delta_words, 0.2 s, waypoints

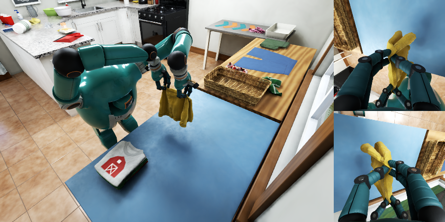R -21 488 749, 27 92 30, 51 -40 76, 0, tips 0 -9 146, 12 4 148, -12 4 147. L 82 486 674, 22 91 35, -64 40 -66, 0, tips 0 11 146, 12 -4 147, -12 -5 147. Base. Camera 1574, -2 66 75, 100 3 0

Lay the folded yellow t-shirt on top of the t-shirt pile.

R tipaway 0t500526485i500479488m500480489 L right 1t500474485i500520489m500520489 B494465500
